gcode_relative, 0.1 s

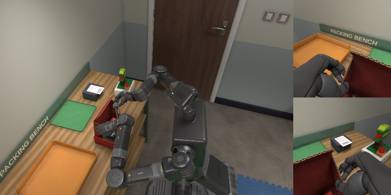R 504 -230 177, 52 30 -80, 50 -86 1, 9, tips 16 37 122, 23 66 125, 6 57 123, -10 40 61, -21 40 55. L 548 -26 177, 38 -47 -80, -78 -62 -1, 9, tips 17 -38 123, 24 -66 126, 6 -57 123, -10 -41 61, -21 -40 55. Base. Camera 170 804 1311, 9 -70 -70, -99 -15 2

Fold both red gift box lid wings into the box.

T1 G91 G1 X-11.6 Y1.4 Z-13.4 A0.2 B-0.7 C0.3 S0.0
T1 M100 (thumb) -0.1 1.9 -0.7
T1 M100 (little) 0.0 0.6 -1.3
T2 G91 G1 X-11.8 Y4.7 Z-13.1 A-0.8 B-1.0 C0.1 S0.0
T2 M100 (thumb) -0.7 1.3 0.8
T2 M100 (index) 0.2 1.4 0.3
T2 M100 (ring) 0.1 -1.0 -2.6
T2 M100 (little) -0.6 0.4 -1.1
